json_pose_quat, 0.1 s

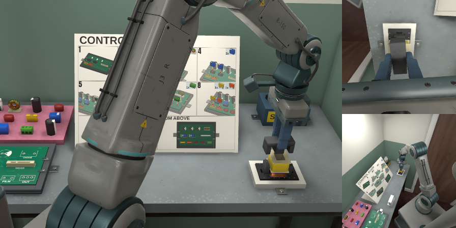R 551 -112 114, 1 0 -100, 77 63 0, 27. Camera -239 -298 672, 72 44 -54, 54 -84 3
{"arm": {"position": [0.551, -0.112, 0.114], "rotation": [0.003, 0.428, 0.904, 0.000], "gripper": 0.027}}

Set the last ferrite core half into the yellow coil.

{"arm": {"position": [0.557, -0.118, 0.105], "rotation": [0.003, 0.467, 0.884, 0.000], "gripper": 0.017}}
